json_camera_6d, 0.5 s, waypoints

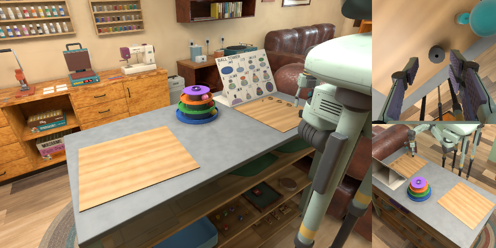R 588 -101 1024, 5 87 48, 97 7 -23, 50. Base. Camera 521, -6 -87 -48
{"arm": {"position": [0.588, -0.101, 1.024], "rotation": [0.232, -0.483, 0.844, 0.971, 0.066, -0.229], "gripper": 0.050}, "base": [0.000, 0.000, 0.000]}

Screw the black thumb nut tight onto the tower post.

{"arm": {"position": [0.595, -0.068, 1.043], "rotation": [0.232, -0.483, 0.845, 0.971, 0.066, -0.229], "gripper": 0.050}, "base": [0.000, 0.000, -0.001]}
